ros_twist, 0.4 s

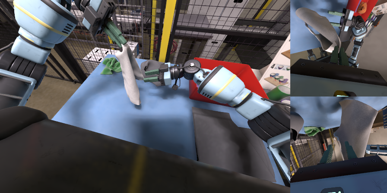R 549 102 152, -9 94 -32, -100 -10 0, 39. L 504 185 334, -17 -70 -69, 8 -71 70, 6. Base. Head 14 54. Camera 185 18 499, 56 14 -81, 25 -97 0

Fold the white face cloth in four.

right_twist: {linear: {x: -0.007, y: 0.058, z: -0.020}, angular: {x: 0.02, y: 0.00, z: 0.03}}
right_gripper: {position: 0.036}
left_twist: {linear: {x: 0.000, y: -0.001, z: 0.001}, angular: {x: 0.00, y: 0.00, z: 0.00}}
left_gripper: {position: 0.007}
cmd_vel: {linear: {x: 0.000, y: 0.000}, angular: {z: 0.000}}
head: {pan: 0.00, tilt: 0.00}
